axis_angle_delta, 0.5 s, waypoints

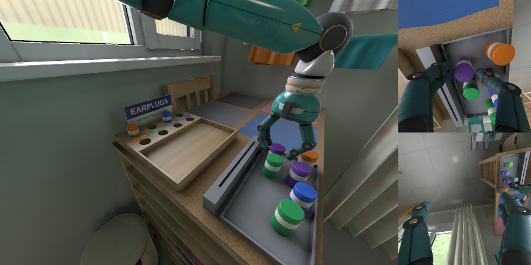R 428 -270 465, 0 0 -100, 0 100 0, 126, tips 0 -75 146, 12 74 147, -12 74 147. L 514 117 59, 0 0 -100, -15 -99 0, 43, tips 0 30 146, 12 -29 146, -12 -29 146. Base. Head 46 31. Camera 171 64 277, 59 61 -52, 72 -70 0

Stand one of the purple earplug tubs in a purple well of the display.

right position: 0.1 0.1 -0.1
left position: -0.1 0.0 -0.1; rotation: -0.09 -0.30 -0.95 0.6; gripper: 3.1; thumb: 0.0 -0.7 0.0; index: 0.0 0.6 0.0; middle: 0.0 0.6 0.0
base: 0.0 0.0 0.0
